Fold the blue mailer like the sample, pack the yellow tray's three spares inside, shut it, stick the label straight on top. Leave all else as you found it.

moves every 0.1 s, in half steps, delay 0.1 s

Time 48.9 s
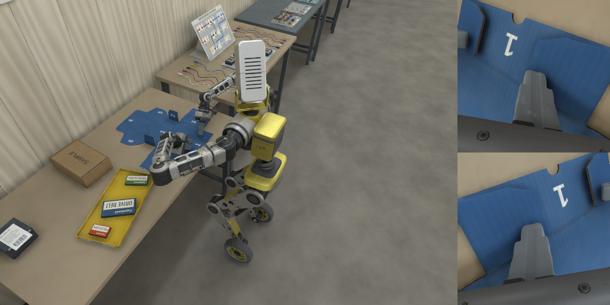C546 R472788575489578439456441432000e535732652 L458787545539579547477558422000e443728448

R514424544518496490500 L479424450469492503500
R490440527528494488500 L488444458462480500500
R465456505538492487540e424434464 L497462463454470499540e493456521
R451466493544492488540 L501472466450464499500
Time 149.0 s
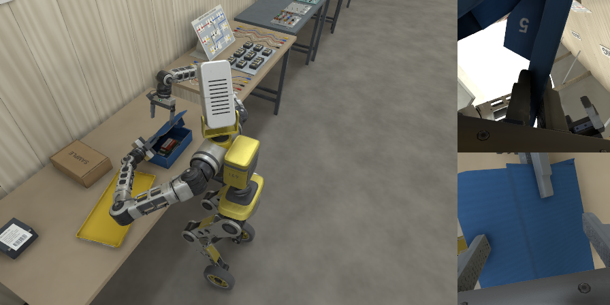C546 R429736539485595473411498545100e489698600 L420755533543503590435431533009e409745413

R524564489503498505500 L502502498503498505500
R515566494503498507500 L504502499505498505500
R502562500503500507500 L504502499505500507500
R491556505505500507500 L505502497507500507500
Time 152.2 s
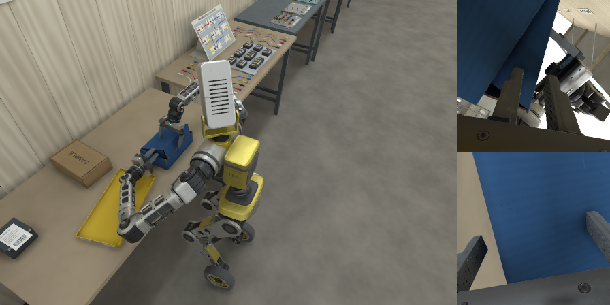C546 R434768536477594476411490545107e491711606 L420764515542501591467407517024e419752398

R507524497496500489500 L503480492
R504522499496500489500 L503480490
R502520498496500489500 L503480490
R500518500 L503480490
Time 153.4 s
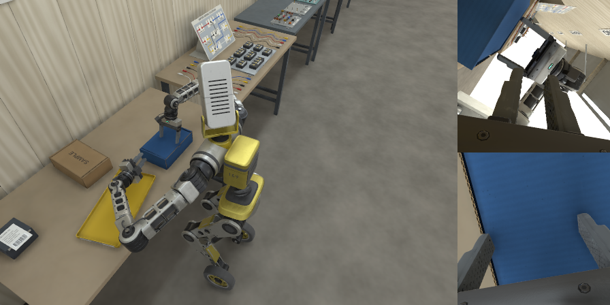C546 R432770544488596475410500544076e492714606 L407756496527509596466408518024e427740383

R515458577504500499475e554490518 L419496407488474502500
R526460573e560496519 L419496407487474504500
R525466560500500500495 L419496407489474504500
R517480535 L419496407489476504500
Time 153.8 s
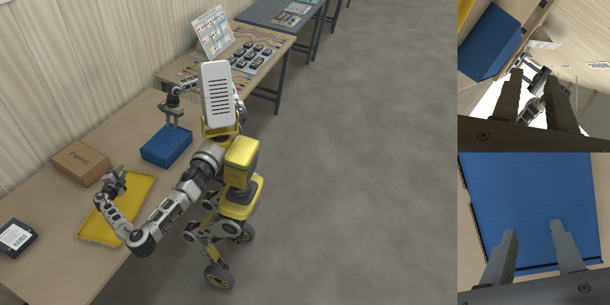C546 R434762558488597477410500544036e502711610 L392755478510517598465409520024e437731374

L419498407487476504500
R500502500 L417498407487474504500
L419496407488474502500
L419496407487474504500
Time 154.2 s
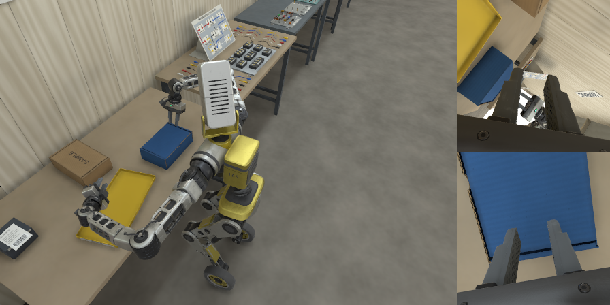C546 R437760563488596477410500545031e506712611 L372754454489527596463409521024e442727371

L419496405487474504500
L419498407487474504500
L419496407489474504503
L419496407490472502500
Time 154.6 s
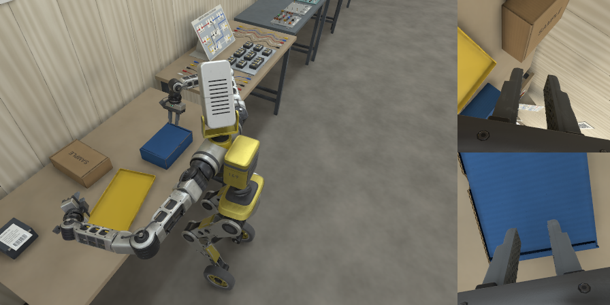C546 R437760563488597477411500545031e506712611 L354753434470535589462410523024e442726371

L419496407487472504500
L419498407487474504500
L419502409487472504500
L422526414481460505500
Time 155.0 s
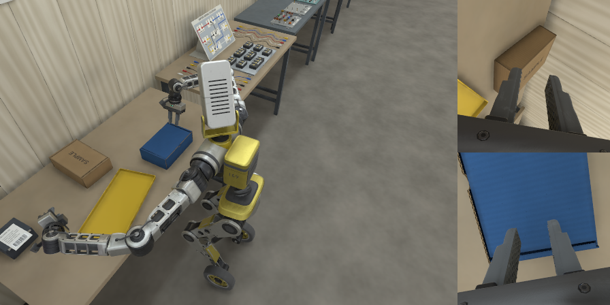C546 R437760563488597477411500545031e506712611 L336752413452541577459411522027e436729375

L428550416477450507500
L429562417474446508500e496502501
L433560423474448508500e491502507
L458536453483466506500
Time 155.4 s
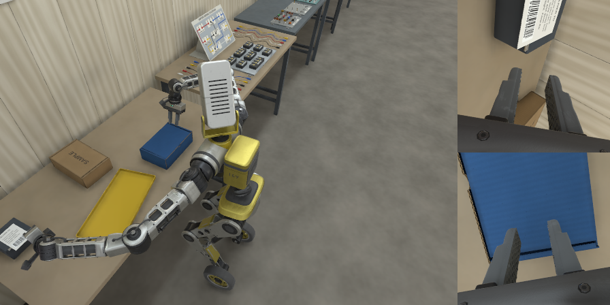C546 R437760563488597477411500545031e506712611 L321763395427549548456413522027e432731377

L486512486
hold
hold
L491514507508500517500
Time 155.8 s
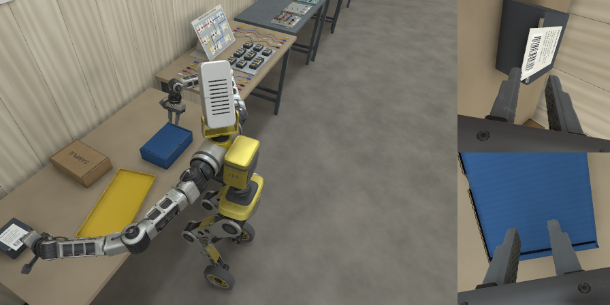C546 R437760563488597477411500545031e506712611 L317766391422550538455413522027e431731378

L484528512517500535500
L480538509519500537500
L479532507515500533500
L474520508509498522500
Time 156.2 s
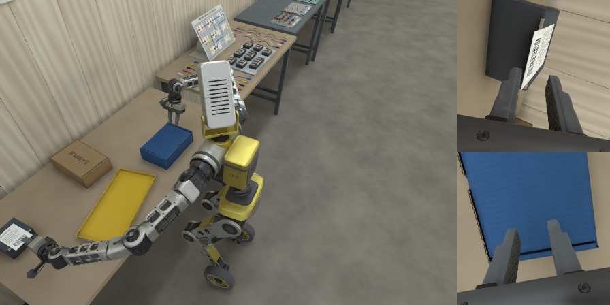C546 R437760563488597477411500545031e506712611 L314770393415531542472405513027e431738380

L470510512
L467502515
L469502516
L480500511
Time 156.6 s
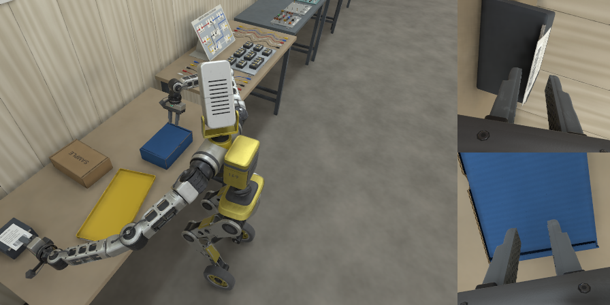C546 R437760563488597477411500545031e506712611 L307773396412521543481402509027e425745387

L493498505500500500473
hold
hold
hold
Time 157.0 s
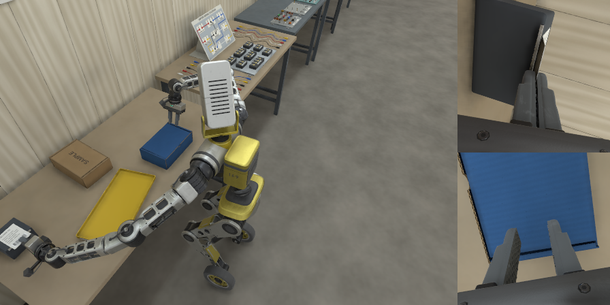C546 R437760563488597477411500545031e506712611 L306773397412521543481402509000e422746390

L500496500
L504478499
L507454497500502500500
L513426494497516495500
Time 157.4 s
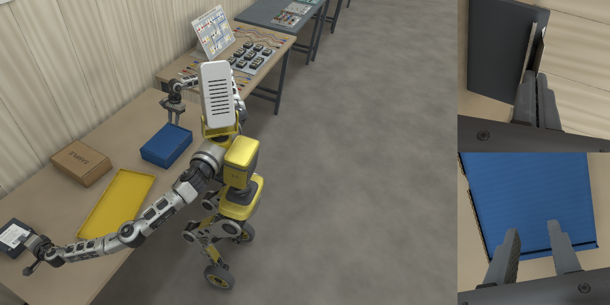C546 R436760563488597477411500545031e506712611 L306771397412521542481402509000e423745389

L517412496494528489500
L533436521494530489500
L551476554497526493500
L563498576498526498500
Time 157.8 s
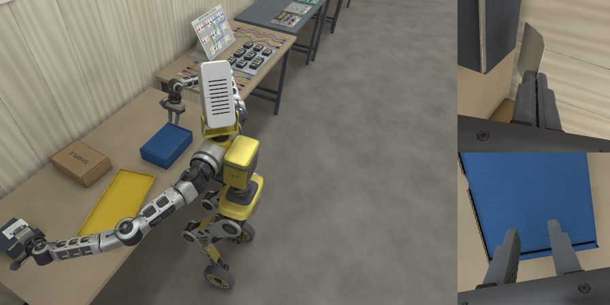C546 R437760563488597477411500545031e506712611 L312756399423528557478404517000e423736386

L572500588500528500500
L575498594500530500500
L577498594500530500500
L577498594500530500500
